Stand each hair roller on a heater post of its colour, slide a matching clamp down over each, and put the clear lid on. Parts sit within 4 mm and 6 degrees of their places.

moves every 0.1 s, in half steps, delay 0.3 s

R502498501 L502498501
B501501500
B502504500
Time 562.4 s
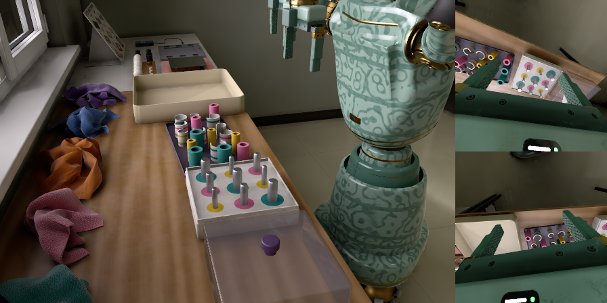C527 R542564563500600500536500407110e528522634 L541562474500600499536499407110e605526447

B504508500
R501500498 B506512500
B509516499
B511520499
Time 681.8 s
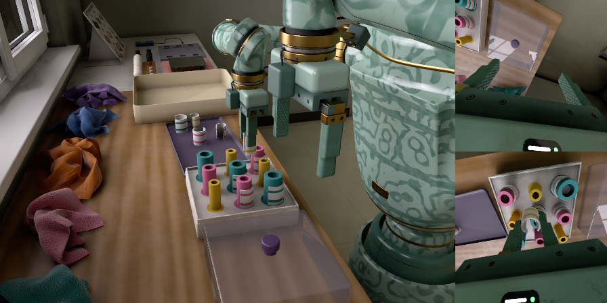C527 R512596444500600500535500406031e502554515 L524562366500600499534499406110e588526337

R502500501498500499500
hold
hold
hold
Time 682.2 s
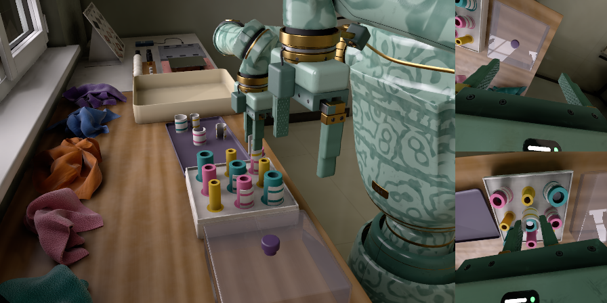C527 R513596442500600500537500407031e502554513 L524562366500600499534499406110e588526337

R511502505500502500500
R522504511500504500500
R525506512500506500500
R523508512
R516508508500502500500
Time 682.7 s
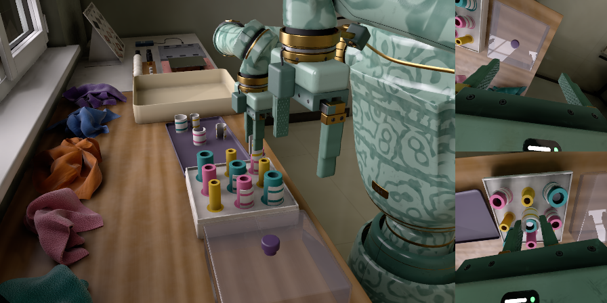C527 R514597443500600500536500407031e502555514 L524562366500600499534499406110e588526337

R509508504500502500500
R504508502
R502510501
R502514501
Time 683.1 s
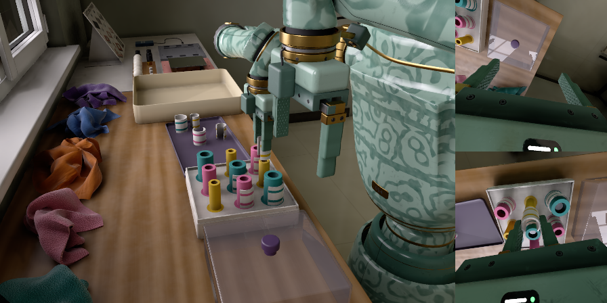C527 R518599445500600500533500406031e502556515 L524562366500600499534499406110e588526337

R502516501
R502510501
hold
hold
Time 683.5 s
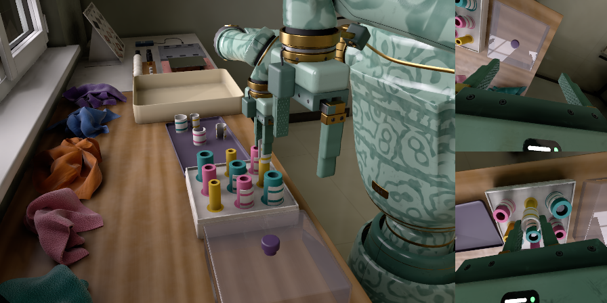C527 R519601445500600500533500406031e502558515 L524562366500600499534499406110e588526337

R502518501e499518502
R502538501e500532500
R500552500
R500556500
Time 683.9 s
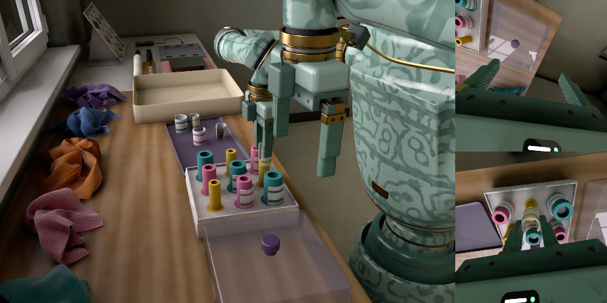C527 R519603445500600500533500406031e502560515 L524562366500600499534499406110e588526337

R502546501
R502530501
R502514501
hold
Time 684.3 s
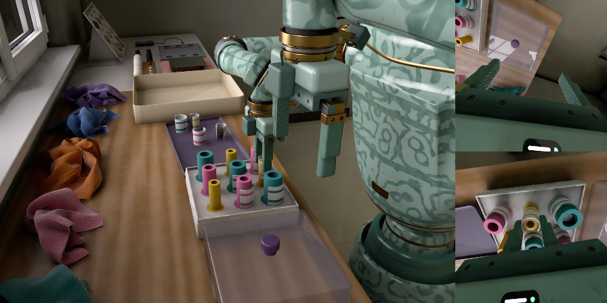C527 R518615445500600500533500406031e502567516 L524562366500600499534499406110e588526337

hold
R502500501500500500510
R502500501500500500508
hold
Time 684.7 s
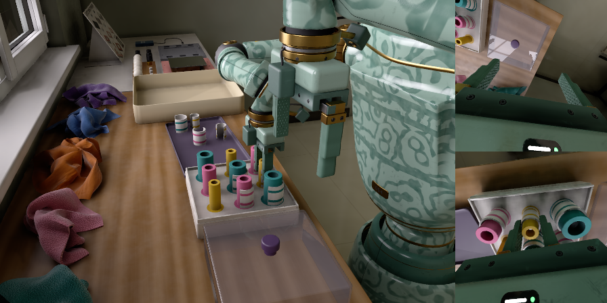C527 R519617445500600500533500406031e502568516 L524562366500600499534499406110e588526337

R500498500
R500492500
R500466500
R499440502500502500500
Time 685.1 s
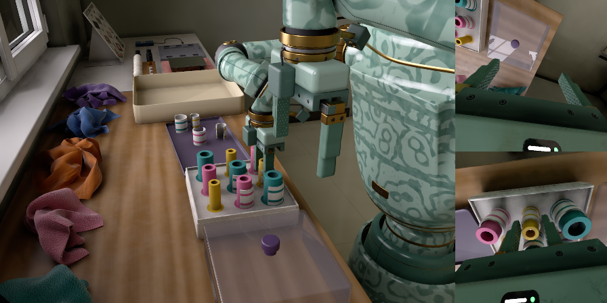C527 R519617445500600500533500406039e502568516 L524562366500600499534499406110e588526337

R494434513500514500500
R484446532500528500500
R468468560500542500500e506496561
R454488584500554500511
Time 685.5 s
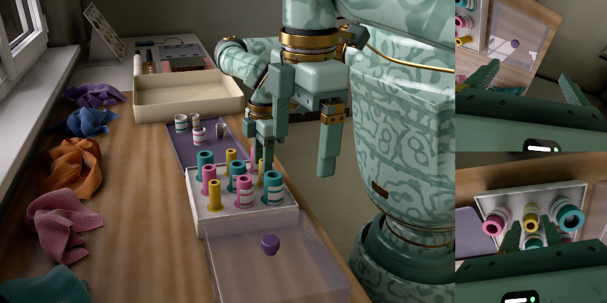C527 R518608445500600500531500405039e502562517 L524562366500600499534499406110e588526337

R448500595502562501500
R448500597502564501500
R448500597502562501500
R447500599502562501500
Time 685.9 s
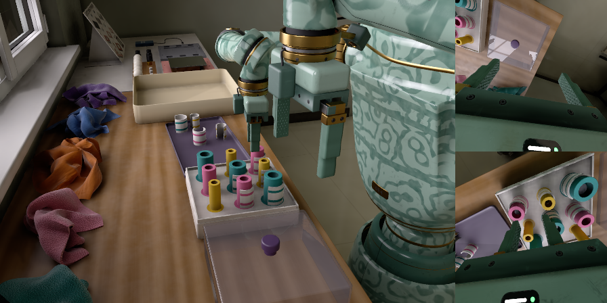C527 R510603459500600499498499400050e504562534 L524562366500600499534499406110e588526337

R446500600502564501500
R447502599500562500500
R446506596500562500500
R446510596502564501500
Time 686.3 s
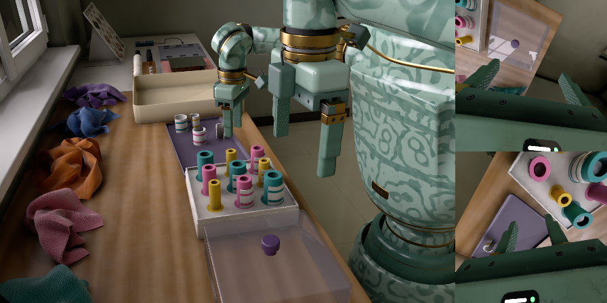C527 R499603480500600500452500412050e513562553 L524562366500600499534499406110e588526337

R446514596502564501500
R448520595502562501500
R451532590502560501500
R456544581501558503500
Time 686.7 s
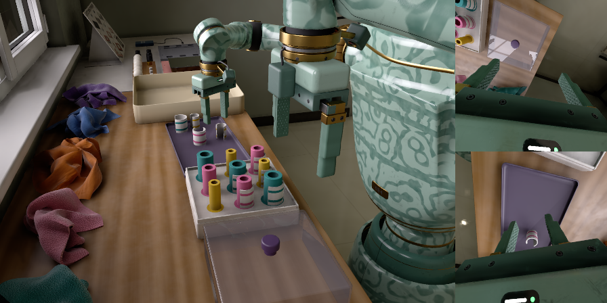C527 R487605501500600500417500444050e522563565 L524562366500600499534499406110e588526337

R470554556501550503500
R484554532502540501500
R494534513502522501500
hold
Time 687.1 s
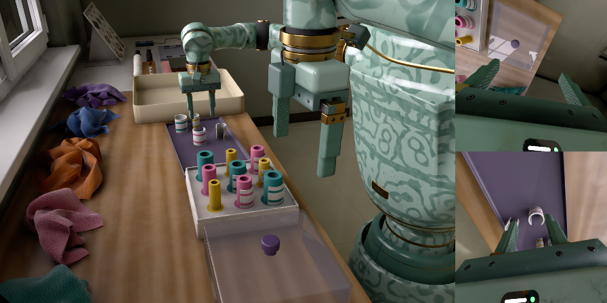C527 R477613519500600499401500484050e528566571 L524562366500600499534499406110e588526337

hold
hold
R500514500
R497530501
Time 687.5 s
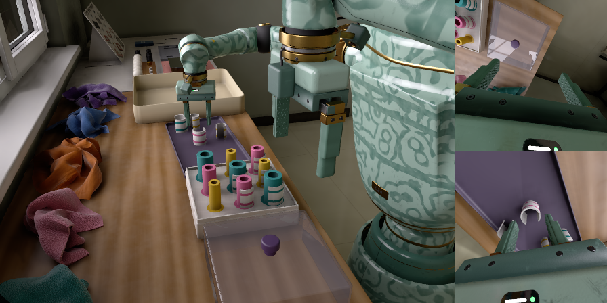C527 R475619522500600500400500498050e529567572 L524562366500600499534499406110e588526337

R500536500
R500532500
R502522501
R502512501500500500484
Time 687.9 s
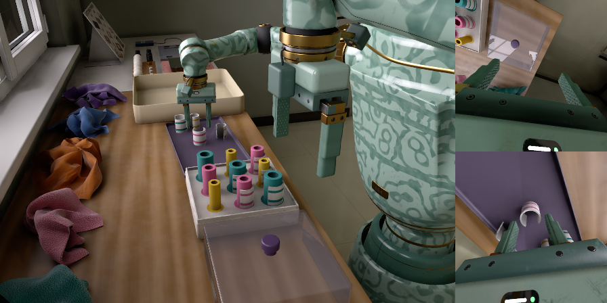C527 R475624522500600500400500498050e529568571 L524562366500600499534499406110e588526337

hold
hold
hold
R501494498
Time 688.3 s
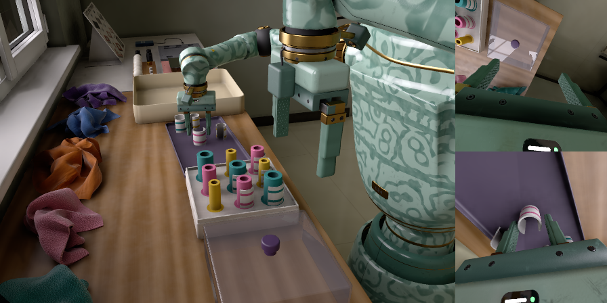C527 R475627522500600500400500498038e529569571 L524562366500600499534499406110e588526337

R501464498500492500500
R501428498500482500500
R502406487500468500500
R503400472500454500500
R503412448501446498500
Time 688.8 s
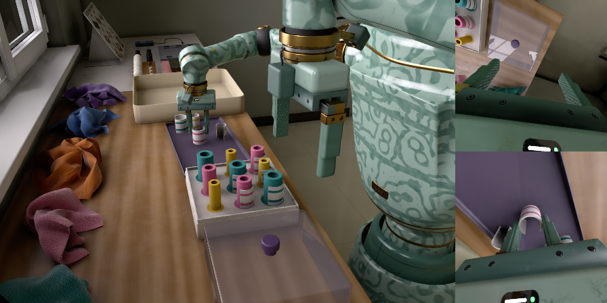C527 R475622522500600500400500494038e529567571 L524562366500600499534499406110e588526337

R505428427501444498500
R506450407500444500500
R509468397498444499500
R509482391498442499500
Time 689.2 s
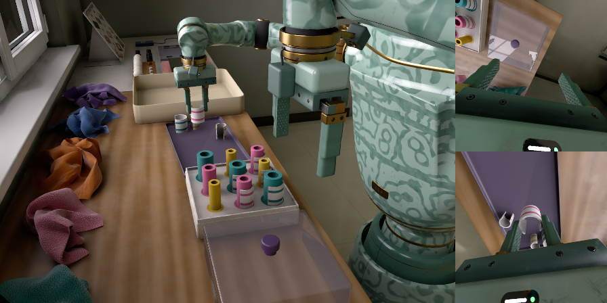C527 R476603514500600500408500461038e522561565 L524562366500600499534499406110e588526337

R508490390498442499500
R508496390500442500500
R510500389500444500500e460498413
R509500388498444499500e467498410
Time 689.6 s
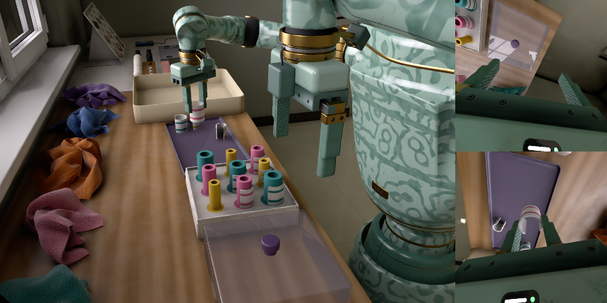C527 R477596489500600500437500422038e512558551 L524562366500600499534499406110e588526337

R509500388498442499500e472494408
R509498388497442501500e478490404
R509498391497444501500e485490403
R508498399500448500500e493488410
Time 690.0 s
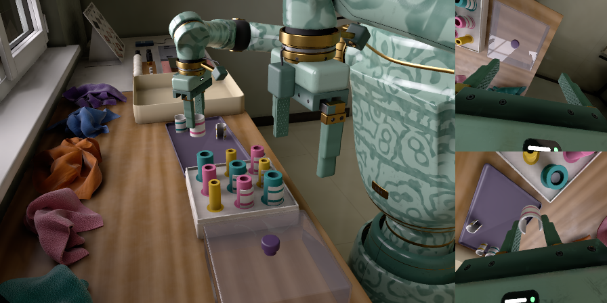C527 R479596468501600501470501405038e504556531 L524562366500600499534499406110e588526338

R508500412500456500500
R503500435497472501500
R503498459497488501500
R503498481
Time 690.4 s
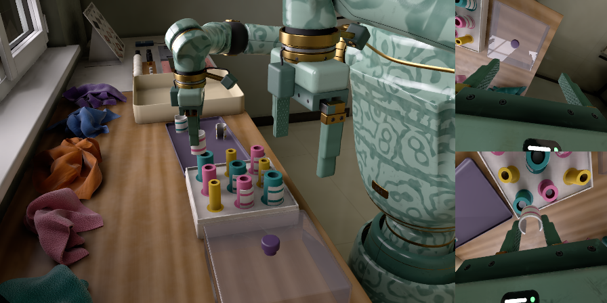C527 R481596445500600501510501400038e502554511 L524562366500600499534499406110e588526337

R501500494500498500500
R500500500
hold
hold
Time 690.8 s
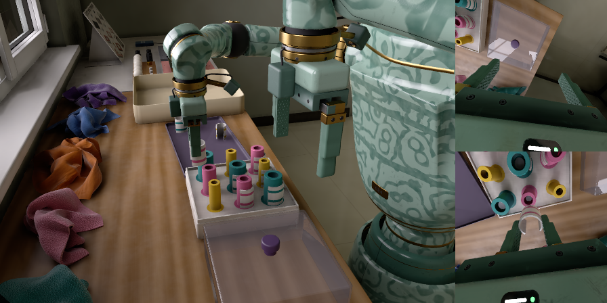C527 R481596437500600500519500402038e502553506 L524562366500600499534499406110e588526337

hold
hold
hold
R501498503
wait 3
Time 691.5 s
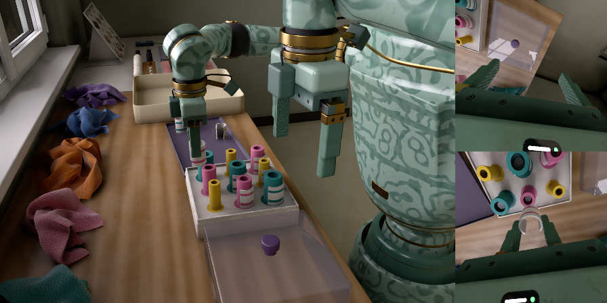C527 R481596437500600500519500402038e502553506 L524562366500600499534499406110e588526337

R512502504
R524506505
R529506505
R525506503
R516506504
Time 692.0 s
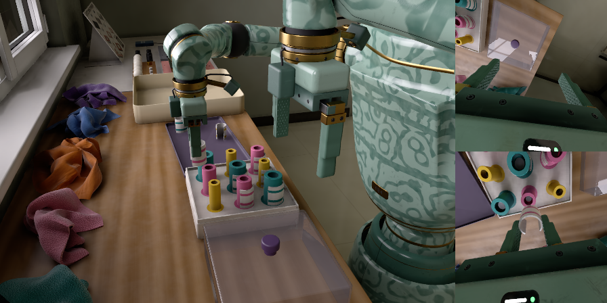C527 R483597438500600500519500402038e502554507 L524562366500600499534499406110e588526337

R510506503
R504508502
R502510501
R502514501
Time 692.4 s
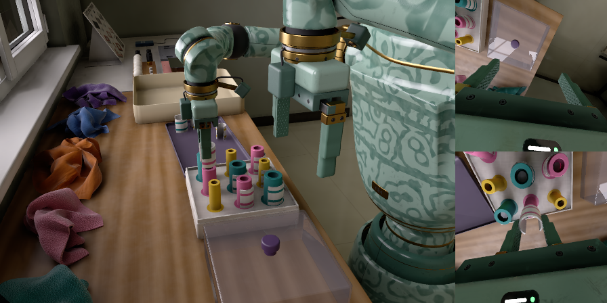C527 R487598438500600500519500402038e502555509 L524562366500600499534499406110e588526337

R502516501
hold
hold
hold
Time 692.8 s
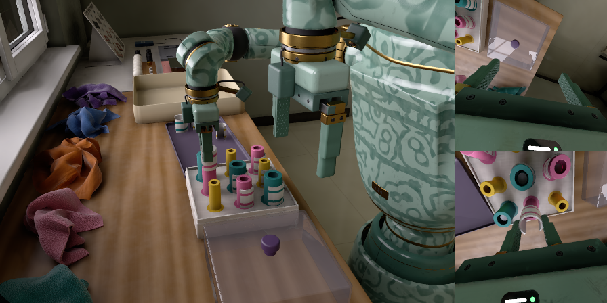C527 R487601439500600500519500402038e502557509 L524562366500600499534499406110e588526337

hold
R502518501
R502538501
R502554501
R500558500e501544503
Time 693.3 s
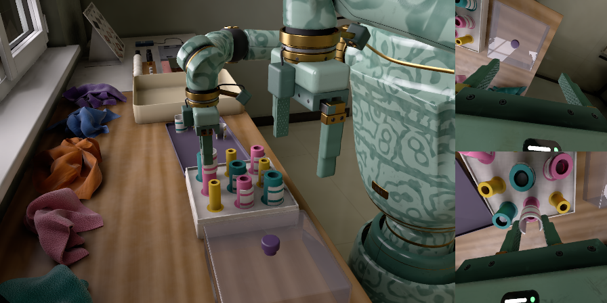C527 R487602438500600500519500402038e502558509 L524562366500600499534499406110e588526337

R502548501
R502530501
R502512501
hold
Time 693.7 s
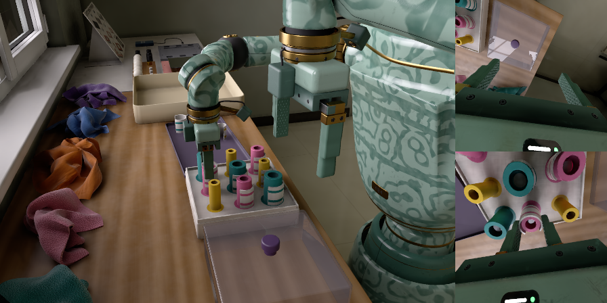C527 R487614439501600501519500402038e502566509 L524562366500600499534499406110e588526337

hold
R502500501500500500510
R502500501500500500509
hold
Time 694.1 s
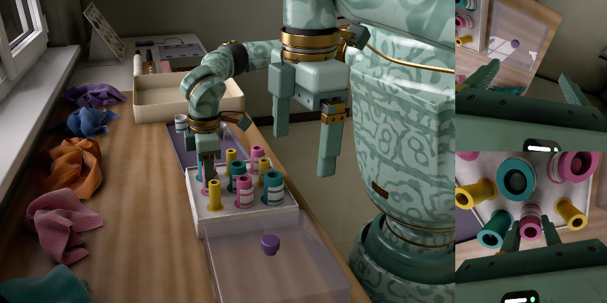C527 R487616439500600500519500402038e502567510 L524562366500600499534499406110e588526337

hold
R500480500
R500448500
R502432510499506502500
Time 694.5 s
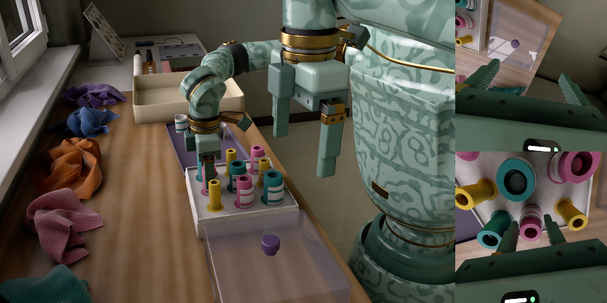C527 R487617439500600500519500402047e502567510 L524562366500600499534499406110e588526337

R503438526499518502500
R504458555500532500500
R504480587501546498500
R507494608500556500497e512518602
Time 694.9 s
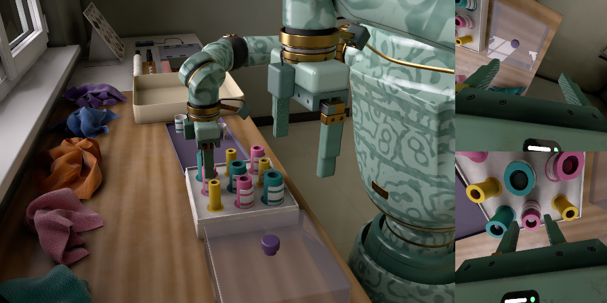C527 R487607440499600500516500401047e502560512 L524562366500600499534499406110e588526337

R507498617500558500500
R508500618500558500500
R508500615501558498500
R507500617503558499500
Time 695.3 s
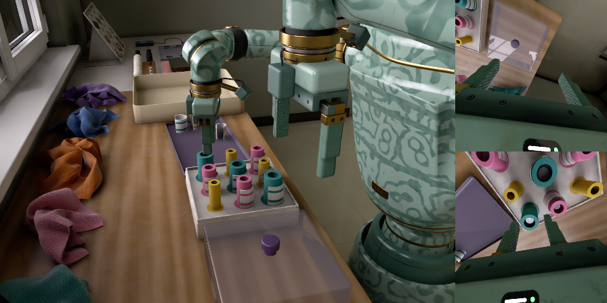C527 R488602459499600499481499402044e504562532 L524562366500600499534499406110e588526337

R508502618503558499500
R508504618502558501500
R508506618500560500500
R508512615501558498500
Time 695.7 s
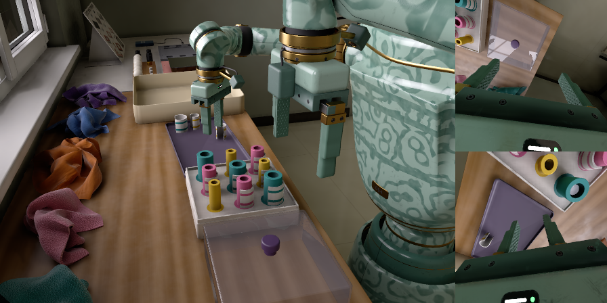C527 R490603486500600500438500421044e513563554 L524562366500600499534499406110e588526337

R508518615503558499500
R507526608502558501500
R508538602502556501500
R507550581500550500500
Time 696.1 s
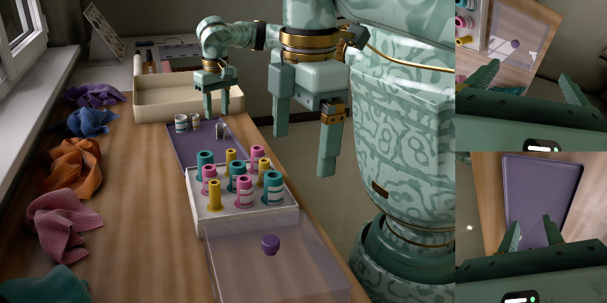C527 R491605508500600499413500450044e529563572 L524562366500600499534499406110e588526337

R505558554500542500500
R502546528502528501500
R502522510502512501500
hold
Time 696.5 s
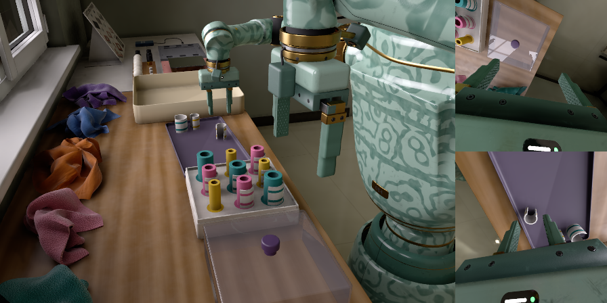C527 R492614527500600499401500488044e542562581 L524562366500600499534499406110e588526337

hold
hold
R498514499
R497530496
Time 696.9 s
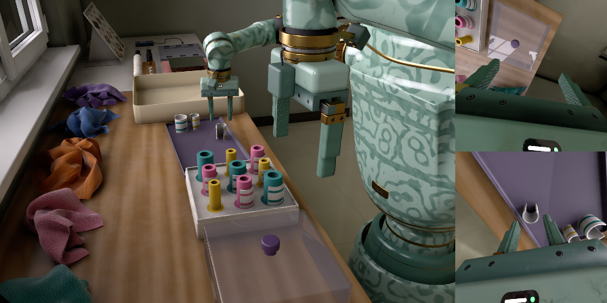C527 R492619530500600500400500497044e543563582 L524562366500600499534499406110e588526337

R499536497
R500532500
R502522501
R500512500
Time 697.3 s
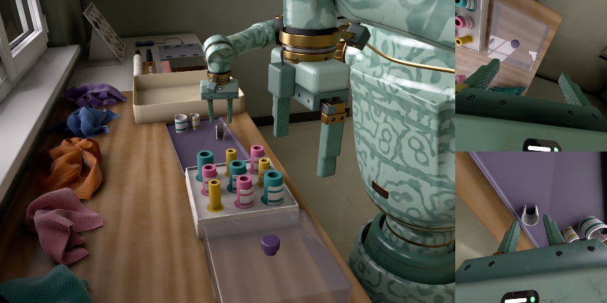C527 R492623529500600500400500497044e542564581 L524562366500600499534499406110e588526337

hold
hold
R502498501500500500484
hold
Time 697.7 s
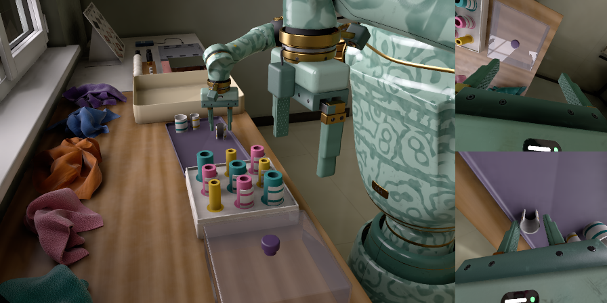C527 R491627529500600500400500497044e542564581 L524562366500600499534499406110e588526337

hold
hold
R500494500
R500464500500504500495
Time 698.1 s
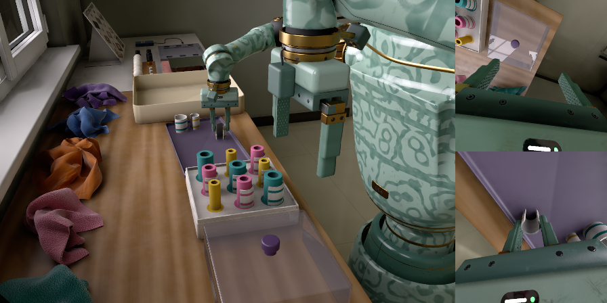C527 R492627529500600500400500497032e542564581 L524562366500600499534499406110e588526337

R501432498500508500500
R503410490500518500500
R503404477500526500500
R503412454500528500500
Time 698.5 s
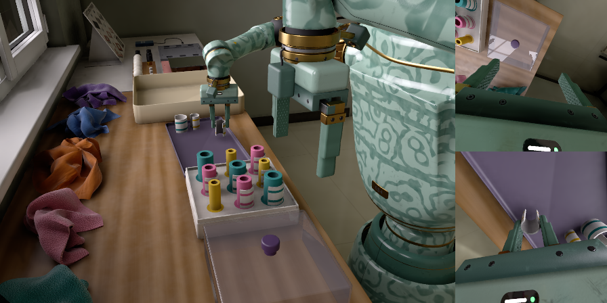C527 R492618529500600500400500501032e543563581 L524562366500600499534499406110e588526337

R502426432500530500500
R505444413500530500500
R507462401500530500500
R505478395500530500500
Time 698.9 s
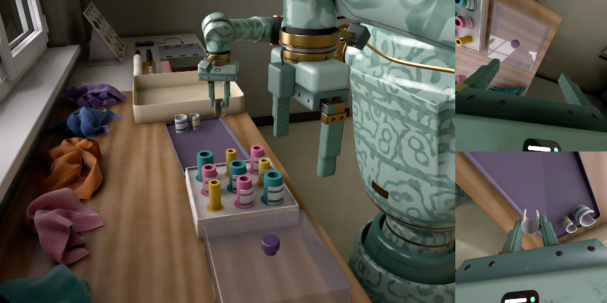C527 R492600518500600500402500522032e535563577 L524562366500600499534499406110e588526337

R504488393499530502500e430504425
R507496392497530501500e438498422
R509498393497530501500e444494419
R507500392497530501500e448496412
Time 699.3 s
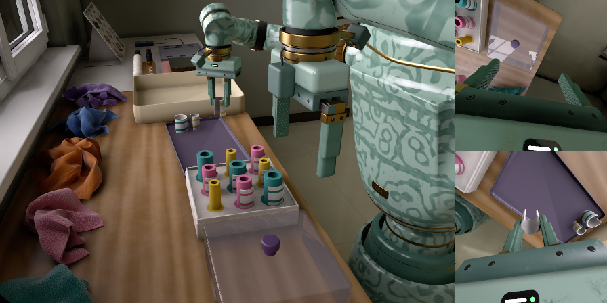C527 R493596498500600501409500541032e519564562 L524562366500600499534499406110e588526337

R507500392499530502500e454492408
R507500392499530502500e460496404
R507498392497530501500e467494404
R507502392497530501500e475494403
